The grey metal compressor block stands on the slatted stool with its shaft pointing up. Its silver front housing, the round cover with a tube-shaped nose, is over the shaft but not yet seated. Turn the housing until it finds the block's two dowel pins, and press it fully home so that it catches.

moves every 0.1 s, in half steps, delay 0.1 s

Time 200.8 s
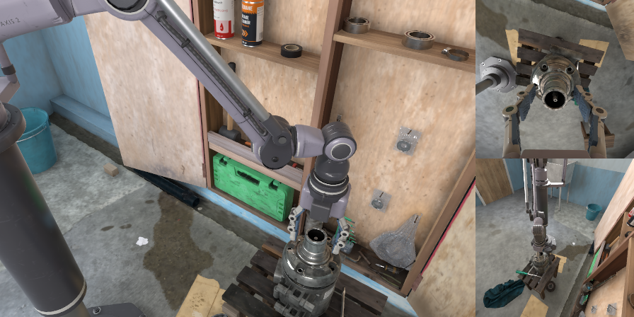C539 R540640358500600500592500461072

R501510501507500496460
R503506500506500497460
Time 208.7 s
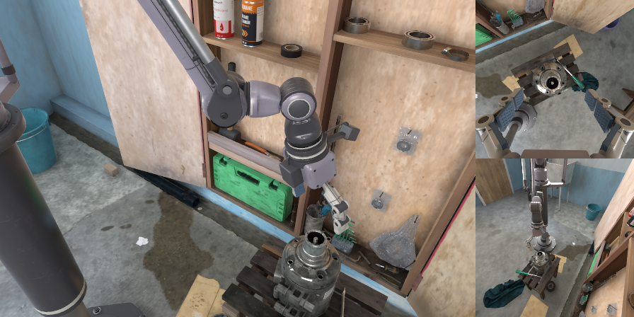C539 R537614357536593499544482412105

R472448500498500470500
R475460500500500477500
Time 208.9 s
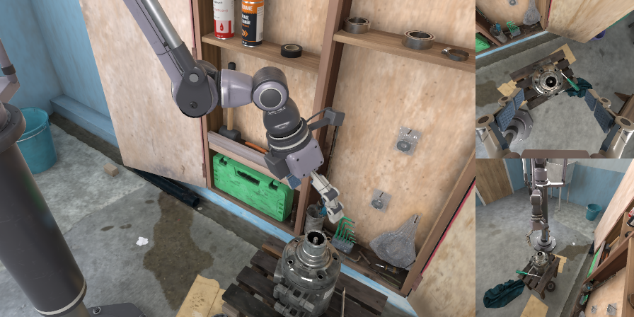C539 R534608357546589499542477412105

R483476500500500486500
R493490501
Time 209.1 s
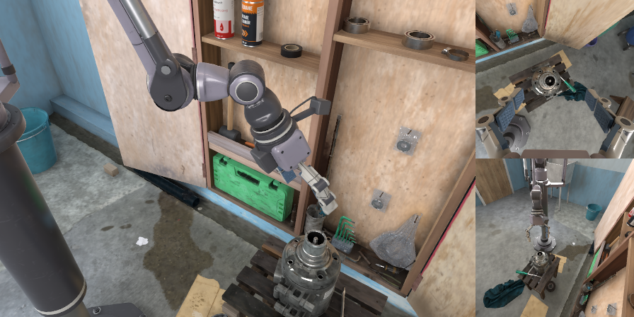C539 R532606357550587499541475412105

R499498501
R500500500500500500500
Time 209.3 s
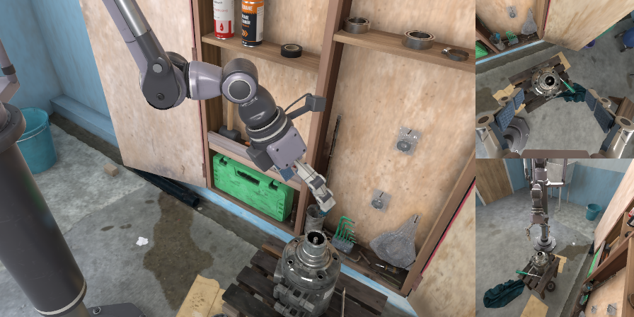C539 R532606357550587499541475412105

hold
hold
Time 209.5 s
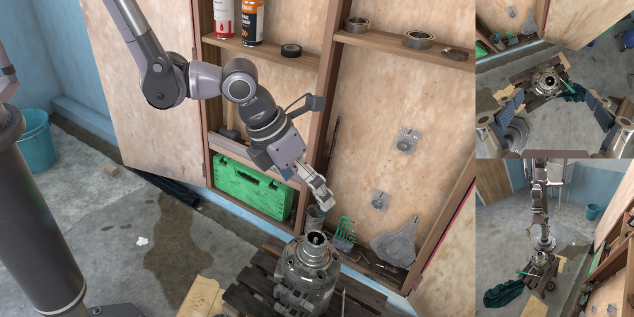C539 R532606357550587499541475412105

hold
hold
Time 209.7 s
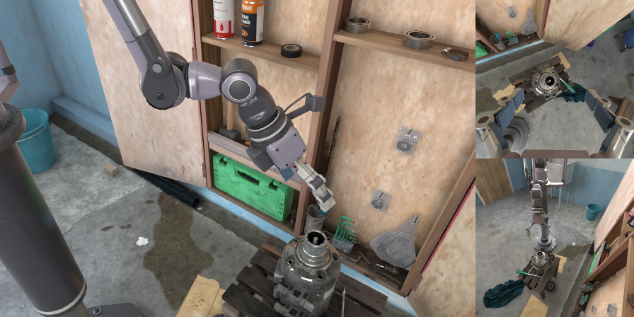C539 R532606357550587499541475412105

hold
hold
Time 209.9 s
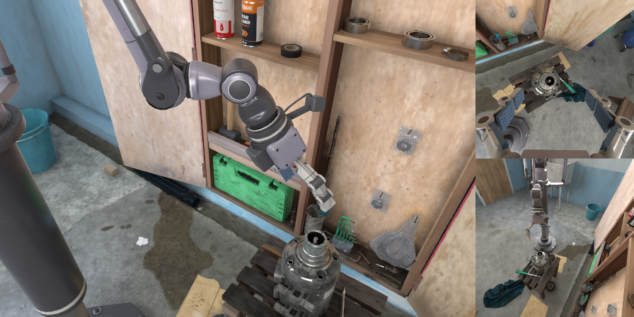C539 R532606357550587499541475412105

done
